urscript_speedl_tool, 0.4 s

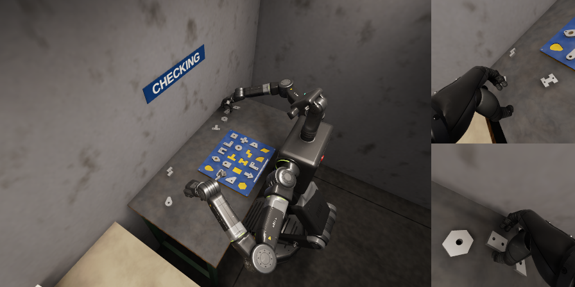R 56 1168 1339, 0 100 0, -71 0 71, 56, tips 15 12 124, 24 82 126, 6 83 126, -10 40 66, -21 39 59. L -114 984 523, 0 100 0, 73 0 -68, 44, tips 15 -17 124, 24 -76 125, 7 -76 125, -10 -40 66, -21 -39 59. Base. Camera 2050, -2 76 65, 100 3 0

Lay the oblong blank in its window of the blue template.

speedl(in_tool([-0.002, -0.003, 0.019, 0.00, 0.00, 0.00]), a=5) # right
rq_move(126) # right
set_thumb([0.000, 0.018, 0.000]) # right
set_index([0.000, -0.014, 0.000]) # right
set_middle([0.000, -0.015, 0.000]) # right
set_ring([0.000, 0.000, 0.000]) # right
set_little([0.000, 0.000, 0.000]) # right
speedl(in_tool([0.000, 0.000, 0.000, 0.00, 0.00, 0.00]), a=5) # left
rq_move(140) # left
set_thumb([0.000, 0.000, 0.000]) # left
set_index([0.000, 0.000, 0.000]) # left
set_middle([0.000, 0.000, 0.000]) # left
set_ring([0.000, 0.000, 0.000]) # left
set_little([0.000, 0.000, 0.000]) # left
set_base([0.000, 0.000, 0.000])
